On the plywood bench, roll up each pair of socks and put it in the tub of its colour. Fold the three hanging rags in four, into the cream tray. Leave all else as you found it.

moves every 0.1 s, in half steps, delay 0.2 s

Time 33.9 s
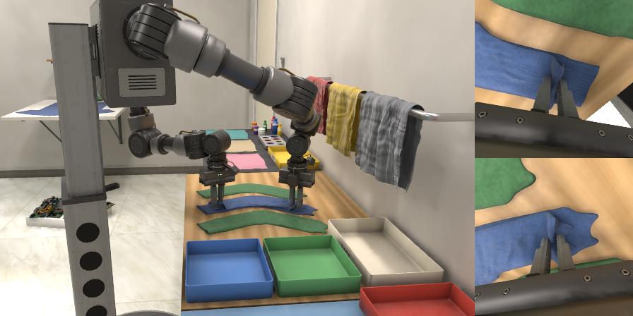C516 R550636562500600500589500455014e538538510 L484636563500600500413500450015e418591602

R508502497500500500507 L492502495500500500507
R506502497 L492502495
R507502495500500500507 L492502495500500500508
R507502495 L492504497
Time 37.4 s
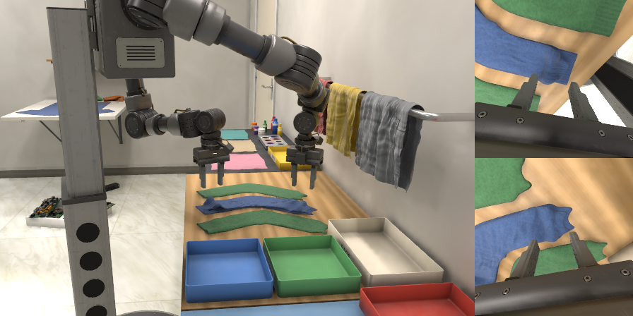C516 R554615560500600500589500455050e538516510 L480615560500600500413500450050e415570603

hold
L502498500
hold
hold
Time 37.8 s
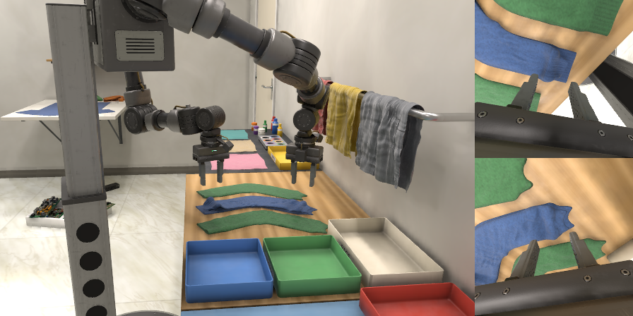C516 R554615560500600500589500455050e538515510 L479615561500600500413500450050e415569603

hold
L504500504500496498500
L511502509500490496500
L519506516499484492500
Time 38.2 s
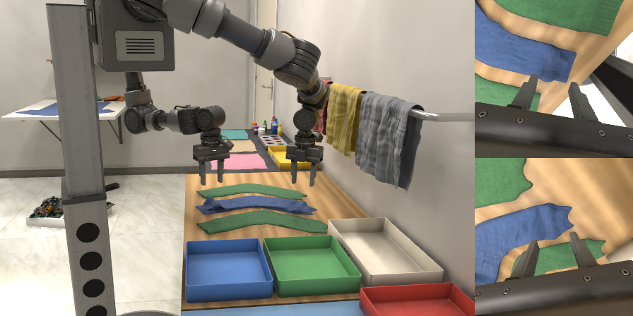C516 R554615560500600500589500455050e538515510 L480615561501600500413500450050e415569603

L524508522497478490500e493502511
L529508531495470485500e489502515
L535508536494466483500e488502521
L540508542492460481500e489502527
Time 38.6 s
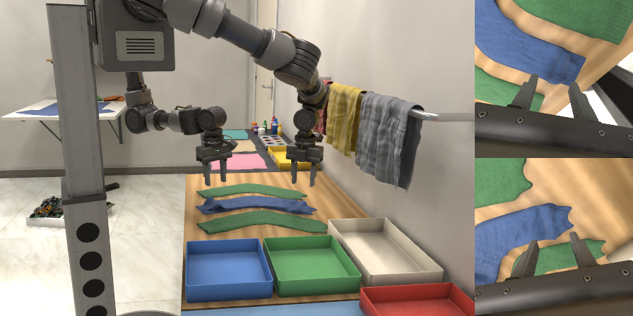C516 R554615560500600500589500455050e538515510 L484616565507600499421505438050e414570606

L544508546490456479500e489502531
L547506551486452477500e489500535
L549504555482448476500
L549500559478446476500e484498543
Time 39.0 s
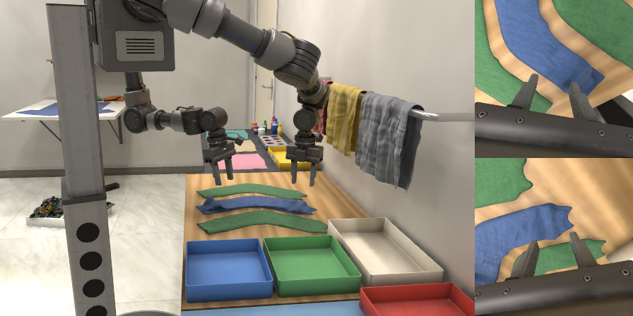C516 R554615560500600500589500455050e538515510 L492618573521598497443510418050e412570611

R500500500 L548496563472442475500e482498544
L546490565468442475500e483498549
L542486564462442476500e481496548
L536482564458444478500e481494550
